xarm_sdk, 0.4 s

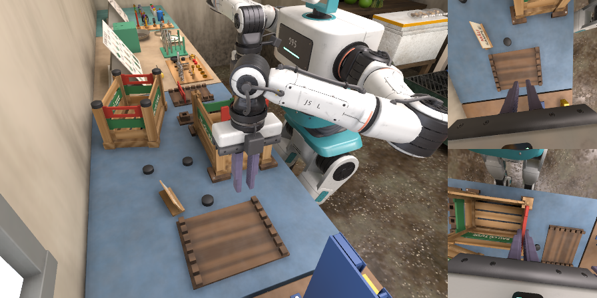R 352 119 235, 0 -1 -100, -1 100 -1, 6. L 459 382 215, 0 1 -100, -100 -2 0, 20. Base. Camera 632 771 667, -24 -73 -64, -95 31 -1
right.set_servo_cartesian([352.1, 118.8, 234.5, -179.5, -0.1, -179.6])
right.set_gripper_position(41)
left.set_servo_cartesian([458.9, 382.0, 214.9, -179.8, 0.4, -89.0])
left.set_gripper_position(132)
base.move(0.0, 0.0, 0.0)

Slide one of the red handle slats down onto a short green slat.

right.set_servo_cartesian([353.8, 123.2, 213.6, -180.0, 0.1, -178.8])
right.set_gripper_position(0)
left.set_servo_cartesian([459.2, 381.7, 214.9, -179.8, 0.3, -89.0])
